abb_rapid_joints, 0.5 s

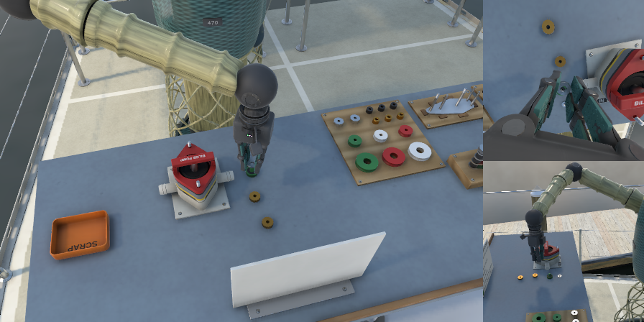R joints 114 19 67 98 112 74 -89, 715 64 131, 0 -1 -100, -34 -94 1, 19. Torso joints 597. Base. Camera 1305 -17 879, -62 6 -78, 10 100 0
MoveAbsJ [114.3,19.1,66.7,98.2,111.5,73.9,-89.3], vmax, fine, tool0;
g_MoveTo 19.3;
Set_torso [597.1];
Set_base [0.0,0.0,0.0];

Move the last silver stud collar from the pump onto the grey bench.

MoveAbsJ [110.4,10.5,63.3,96.5,108.9,66.5,-66.8], vmax, fine, tool0;
g_MoveTo 0.0;
